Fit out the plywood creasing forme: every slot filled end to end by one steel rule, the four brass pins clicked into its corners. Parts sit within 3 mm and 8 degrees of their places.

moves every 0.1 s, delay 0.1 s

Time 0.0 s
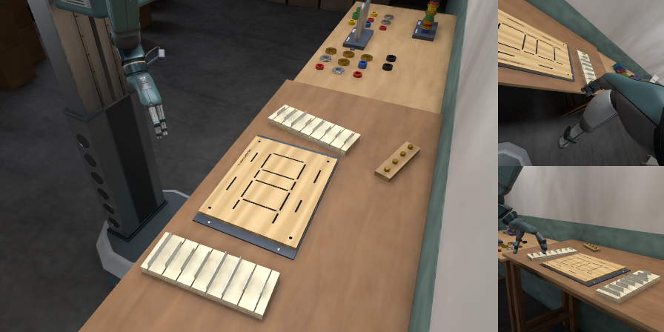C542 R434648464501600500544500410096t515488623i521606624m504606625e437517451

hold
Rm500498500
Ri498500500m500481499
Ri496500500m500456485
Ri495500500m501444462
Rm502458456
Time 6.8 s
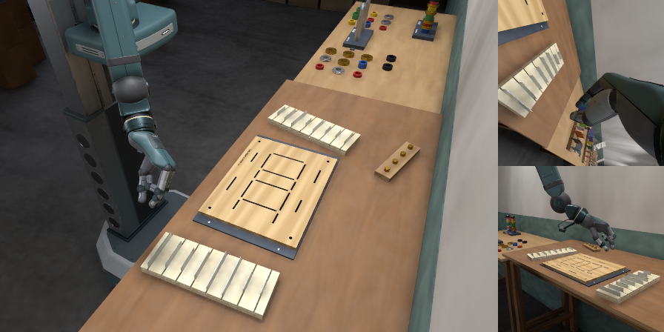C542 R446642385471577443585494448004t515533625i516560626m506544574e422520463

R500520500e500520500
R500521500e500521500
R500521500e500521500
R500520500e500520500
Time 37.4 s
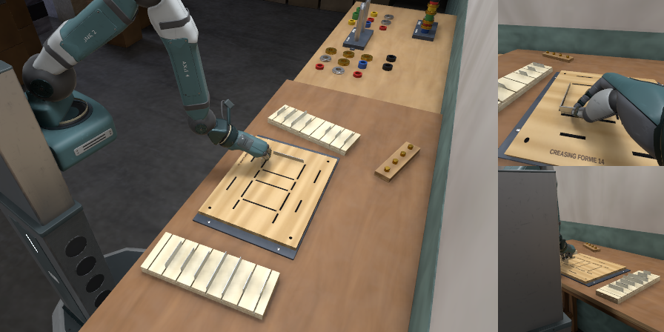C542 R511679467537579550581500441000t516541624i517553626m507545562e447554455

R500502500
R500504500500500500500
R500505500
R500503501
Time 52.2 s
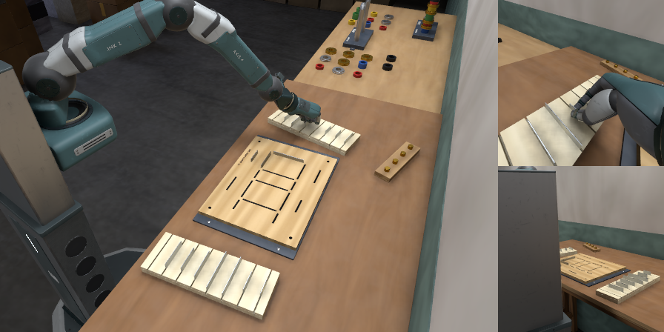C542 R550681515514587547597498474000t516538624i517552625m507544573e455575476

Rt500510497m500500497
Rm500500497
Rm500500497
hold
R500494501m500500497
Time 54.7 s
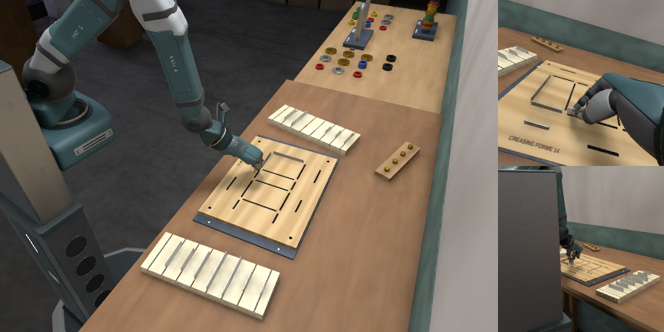C542 R504677453526589538582500443000t515540624i517551625m507545562e441547448

hold
hold
R501501499501502500500
R501501499503503500500
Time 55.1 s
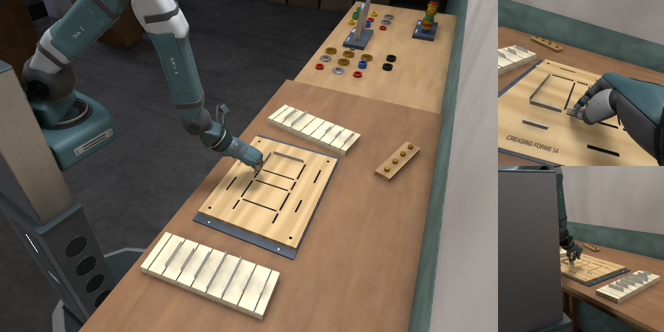C542 R504678452526589538582500443000t515540623i517551625m507545562e442548448

R501501499503503500500
R501501499502503500500
R501502499502502500500
R501503499
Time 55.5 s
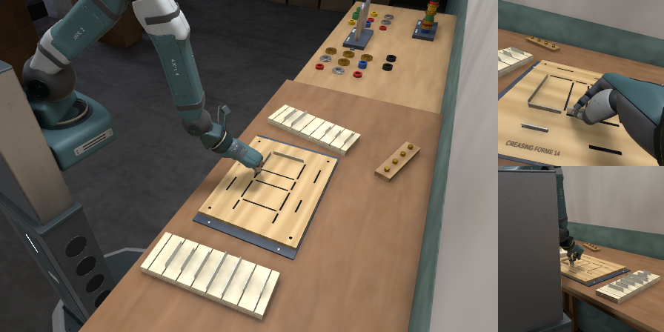C542 R504679452528587540580502440000t515540623i517551625m507545562e443549447

R500504500
R500504500
R500505500
R500505500
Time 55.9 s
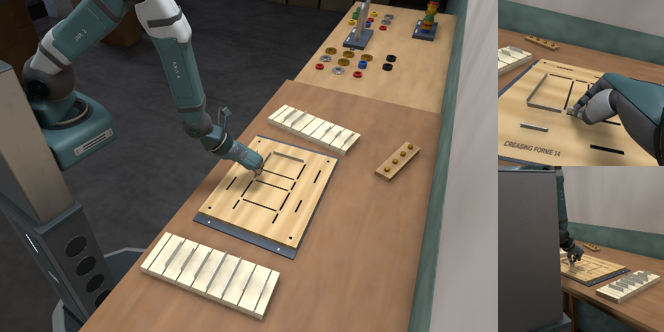C542 R505681452528587540579503439000t515540623i517551625m507545562e444550447

hold
Rt504510497
hold
hold
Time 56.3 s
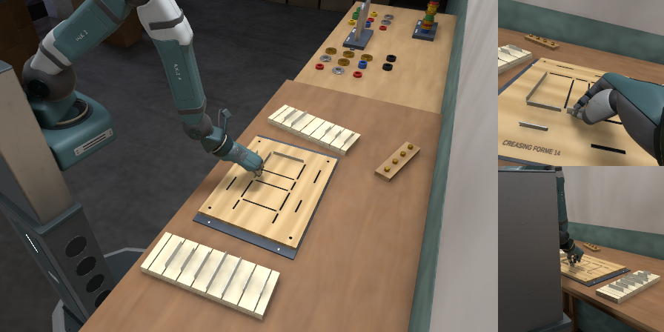C542 R504682452528587540579503439000t516540624i517551625m507545562e445551447

R500502500
R500503500
hold
R500501500
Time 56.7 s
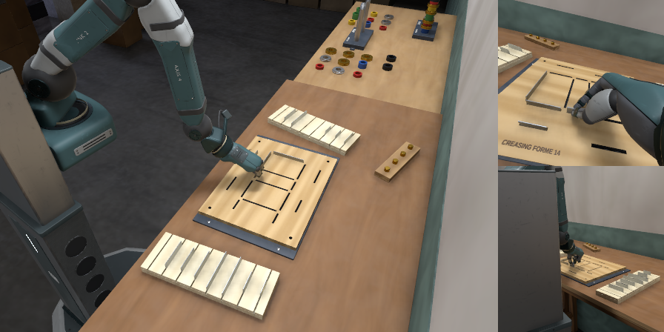C542 R505682452528587540579503439000t516540624i517551625m507545562e445552447

hold
hold
Rt503508497i501493497
R500499500t501503499i500498499
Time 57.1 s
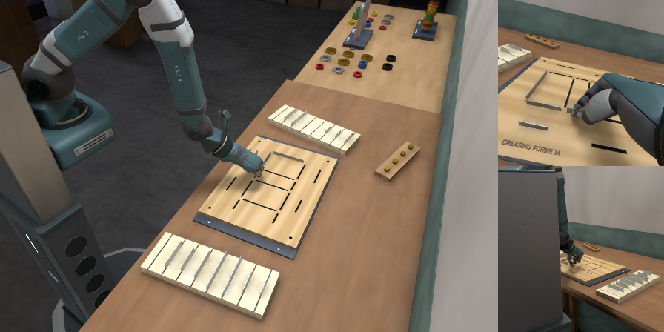C542 R505682452528587540579503439000t516540624i517551625m507545562e445552447

Rt500499500i500501500
Rt500496500i500503500
Rt500495500i500504500
Rt500493501i499508500m500499505
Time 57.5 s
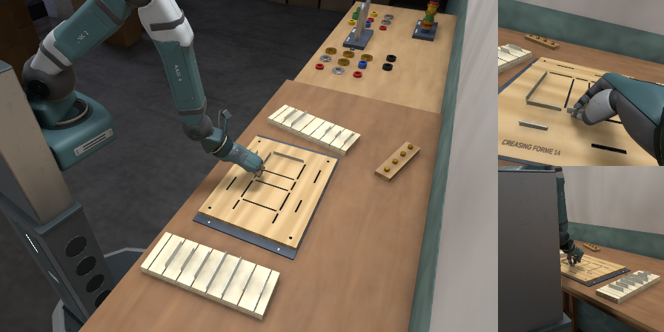C542 R505682452528587540579503439000t515537624i517554625m507545562e445552447

Rt500497500i499506500m500499504
Rt500499500i499504500m500499507
Rm500500503
hold
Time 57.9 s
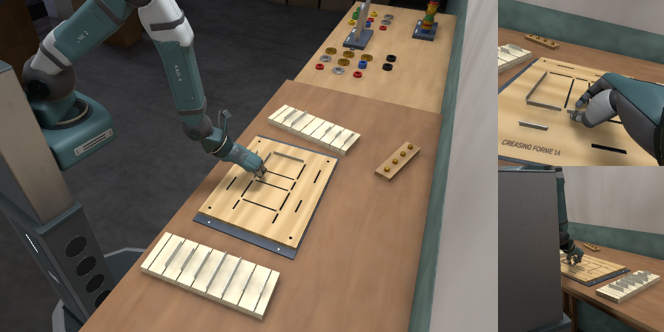C542 R505682452528587540579503439004t515533624i516560625m507544567e445552447

R500498500t500499500m499500502
R500489499
R499479496
R498474483498502501500m500500502
